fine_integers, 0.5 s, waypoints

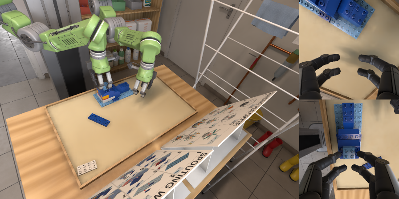R 393 11 948, 0 0 -100, 100 1 0, 38, tips 18 -27 147, 18 27 147, -18 13 143, -18 -14 143. L 496 179 912, 0 -1 -100, -50 87 -1, 40, tips 18 28 131, 18 -28 130, -18 -28 130, -18 28 130. Base. Camera 920 -207 1448, -48 51 -71, 61 78 15
39303,1127,94791,22108,22307,-8,3822,1808,-2691,14674,1842,2731,14694,-1842,1329,14287,-1842,-1363,14261,49577,17946,91182,-8060,30352,-119,3988,1819,2792,13061,1842,-2795,13020,-1842,-2793,13010,-1842,2800,13020,0,0,0

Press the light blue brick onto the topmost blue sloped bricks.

42629,1180,95798,22109,22304,-8,5621,1808,-3647,14672,1842,3625,14690,-1842,3487,14659,-1842,-3493,14632,49595,17961,91144,-8063,30356,-114,3970,1819,2842,13097,1842,-2831,13031,-1842,-2829,13020,-1842,2836,13031,-5,0,1
